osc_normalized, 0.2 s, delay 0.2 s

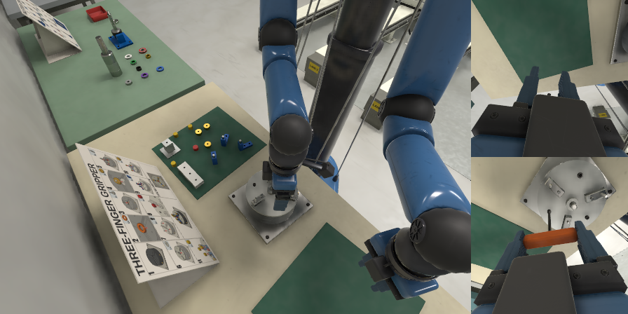R 465 168 189, 0 0 -100, -73 -68 0, 79. L 489 426 223, 0 0 -100, -48 -88 0, 35. Base. Camera 730 321 763, -37 -44 -82, -72 69 -5

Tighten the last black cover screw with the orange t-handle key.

[0.001, 0.000, 0.028, 0.000, 0.000, 0.000, -0.46, 0.000, 0.000, 0.000, 0.000, 0.000, 0.000, 0.27, 0.000, 0.000, 0.000]
